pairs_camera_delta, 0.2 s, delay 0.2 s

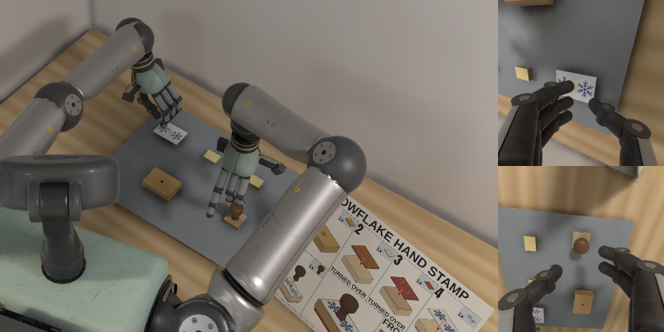R -25 44 1833, -11 62 78, -37 70 -61, 47, tips 0 -34 145, 23 31 147, 0 31 147, -23 103 129. L -214 -126 2039, 23 74 63, -81 -21 54, 19, tips 0 19 145, 23 -18 147, 0 -18 147, -23 -18 147. Base. Camera 1603, 10 -62 -78

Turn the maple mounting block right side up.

R: position x=+0 y=+0 z=+0 grip=+1 thumb thumb_x=+0 thumb_y=+0 thumb_z=+0 index index_x=+0 index_y=+0 index_z=+0 middle middle_x=+0 middle_y=+0 middle_z=+0 ring ring_x=+0 ring_y=+0 ring_z=+0 | L: position x=-2 y=+3 z=+2 grip=+1 thumb thumb_x=+0 thumb_y=+1 thumb_z=+0 index index_x=+0 index_y=-1 index_z=+0 middle middle_x=+0 middle_y=+0 middle_z=+0 ring ring_x=+0 ring_y=-1 ring_z=+0 | base forward=+0 left=+0 turn_left=+0.0
